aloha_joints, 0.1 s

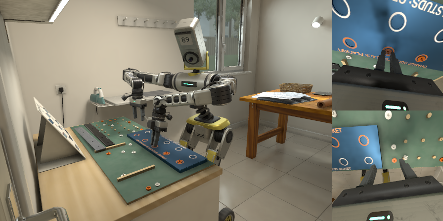R joints 106 56 -105 126 -83 84 -112, 350 -197 902, 0 0 -100, 2 -100 0, 64. L joints 91 28 -101 105 75 -75 71, 454 65 842, 24 -4 -97, 15 99 0, 14. Torso joints 339. Base. Camera 1041 791 1245, -66 -71 -25, -72 69 -4
[1.594, 0.489, -1.760, 1.836, 1.307, -1.307, 1.243, 0.12, 1.857, 0.969, -1.830, 2.202, -1.455, 1.460, -1.953, 0.58, 0.339, 0.000, 0.000, 0.000]

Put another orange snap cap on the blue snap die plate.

[1.594, 0.490, -1.760, 1.835, 1.307, -1.307, 1.243, 0.18, 1.819, 1.038, -1.863, 2.258, -1.524, 1.434, -1.959, 0.26, 0.339, 0.000, 0.000, 0.000]
